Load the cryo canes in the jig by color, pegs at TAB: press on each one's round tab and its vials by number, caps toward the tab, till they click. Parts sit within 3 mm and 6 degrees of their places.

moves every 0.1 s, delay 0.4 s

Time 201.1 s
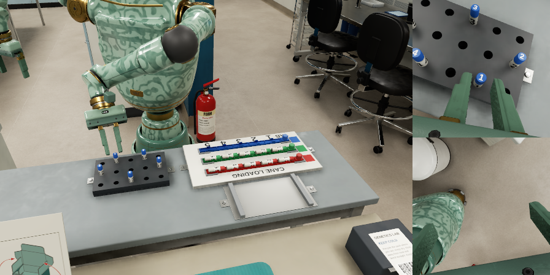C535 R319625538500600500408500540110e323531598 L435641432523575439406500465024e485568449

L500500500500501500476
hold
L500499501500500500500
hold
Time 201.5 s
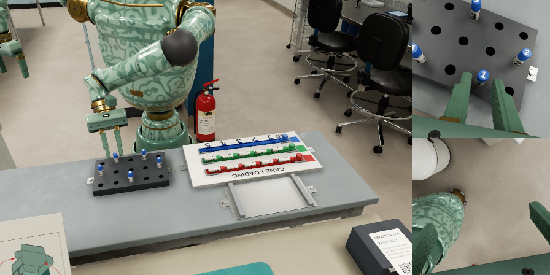C535 R319625538500600500408500540110e323531598 L435642432523575438406500465024e485568449

L500498500
L500493500
L501486500
L501475500502498502500
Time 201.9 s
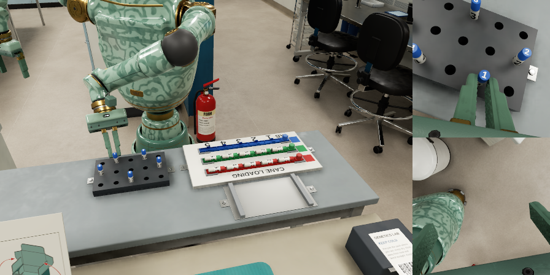C535 R319625538500600500408500540110e323531598 L435642432523575438406500465011e485568449

L503468500503495505500
L511472502505491509500
L522481504507489513500
L534491507508488514500
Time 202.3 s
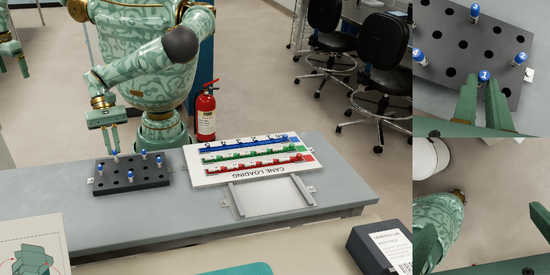C535 R319625538500600500408500540110e323531598 L435637432523576439407500464011e486564449

L544497509508488514500
L549500511508487514500
L550500511507488514500
L551500511507488514500
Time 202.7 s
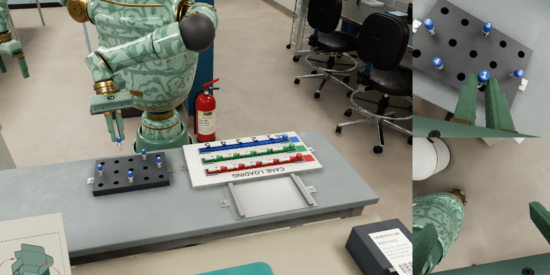C535 R319625538500600500408500540110e323531598 L443628434517585450414488451011e502558449

L551500511508488514500
L551500511508487514500
L552500511508487514500
L551500511508488514500
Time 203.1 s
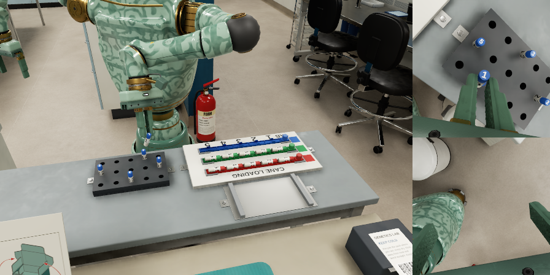C535 R319625538500600500408500540110e323531598 L464628438506592461427478435011e532562457

L551500511508488514500
L551500512508488514500
L551500512508488514500
L551500512508487514500e519519566
